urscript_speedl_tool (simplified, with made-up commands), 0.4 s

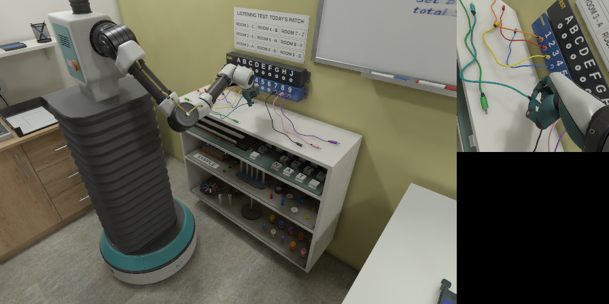R 90 610 1238, 25 96 7, 4 -9 100, 1, tips 18 35 106, 19 56 108, 7 45 62, -11 43 56, -22 42 51. Base. Camera 1549, -2 58 81, 100 3 0

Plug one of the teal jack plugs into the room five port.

speedl(in_tool([0.019, -0.092, 0.068, 0.20, 0.16, 0.86]), a=5)
rq_move(255)
set_thumb([0.000, 0.000, 0.000])
set_index([0.000, 0.000, 0.000])
set_middle([0.000, 0.000, 0.000])
set_ring([0.000, 0.000, 0.000])
set_little([0.000, 0.000, 0.000])
set_base([0.000, 0.000, 0.000])
